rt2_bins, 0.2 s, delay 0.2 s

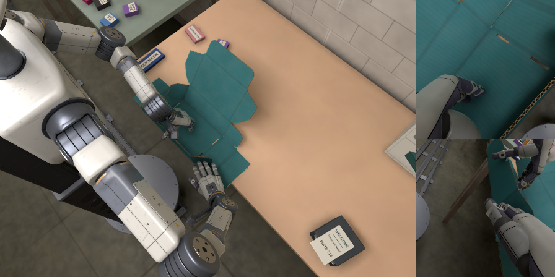R 244 -372 807, 4 10 -99, 31 95 10, 30, tips 56 104 74, 27 144 97, 4 153 102, -16 144 98, -40 123 85. L 302 -129 839, -35 9 -93, -91 20 36, 96, tips 15 11 123, 21 -105 124, 3 -110 125, -12 -107 122, -28 -104 102. Camera 140 -618 1933, 20 33 -92, 75 -66 -7

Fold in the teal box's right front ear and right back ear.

0 139 141 128 129 128 134 177 128 128 128 128 128 128 128 127 129 128 128 128 128 128 128 128 128 128 128 128 128 0 128 128 128 128 128 128 128 128 128 128 128 128 128 128 128
